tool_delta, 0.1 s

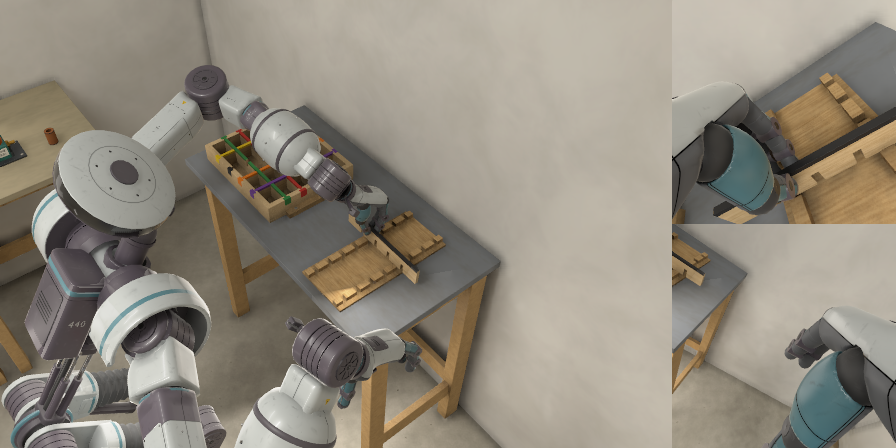R 50 1069 638, 0 100 0, 81 0 59, 119, tips 21 -14 152, 30 130 154, 6 130 155. L 69 1295 1247, 1 100 -1, -80 0 -60, 3, tips 22 -47 153, 33 -70 155, 9 -70 154. Base. Camera 1366, -2 72 70, 100 2 0

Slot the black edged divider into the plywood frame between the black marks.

R500500500t500500500i500500500 L495500463500500503497t504470487i497516493m499513494 B500500500
